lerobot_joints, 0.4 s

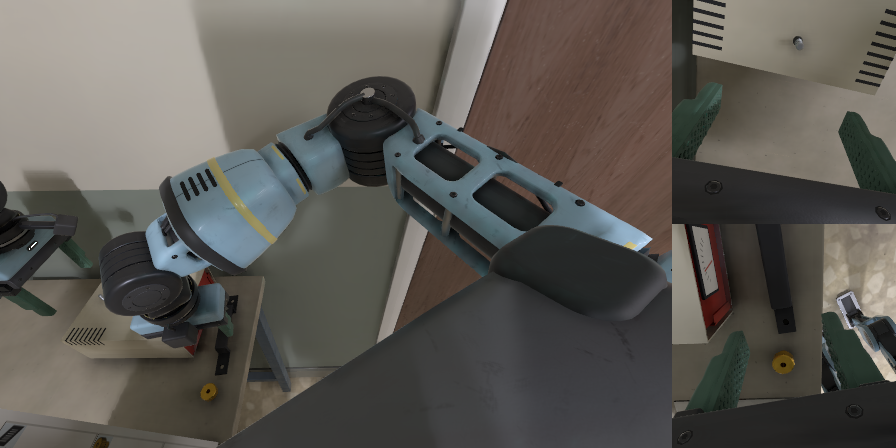R joints 112 2 -110 95 90 -73 112, 405 45 105, 10 -5 -99, -34 -94 1, 56. L joints 103 28 -95 61 92 -85 -88, 609 242 138, -1 0 -100, -87 50 1, 90. Torso joints 489. Base. Camera 122 -42 565, 61 -36 -70, -51 -86 0
{"right_j1.pos": 111.7, "right_j2.pos": 2.1, "right_j3.pos": -109.5, "right_j4.pos": 95.3, "right_j5.pos": 90.2, "right_j6.pos": -73.3, "right_j7.pos": 112.3, "right_grip.pos": 51, "left_j1.pos": 103.4, "left_j2.pos": 28.0, "left_j3.pos": -94.8, "left_j4.pos": 60.5, "left_j5.pos": 92.4, "left_j6.pos": -85.2, "left_j7.pos": -87.6, "left_grip.pos": 82, "t1.pos": 488.8, "forward.pos": 0.0, "left.pos": 0.0, "turn_left.pos": 0.0}

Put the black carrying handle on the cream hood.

{"right_j1.pos": 111.1, "right_j2.pos": 2.1, "right_j3.pos": -110.1, "right_j4.pos": 95.4, "right_j5.pos": 89.7, "right_j6.pos": -72.5, "right_j7.pos": 116.5, "right_grip.pos": 51, "left_j1.pos": 103.5, "left_j2.pos": 28.1, "left_j3.pos": -94.8, "left_j4.pos": 60.7, "left_j5.pos": 92.4, "left_j6.pos": -85.2, "left_j7.pos": -87.5, "left_grip.pos": 82, "t1.pos": 488.4, "forward.pos": 0.0, "left.pos": 0.0, "turn_left.pos": 0.0}
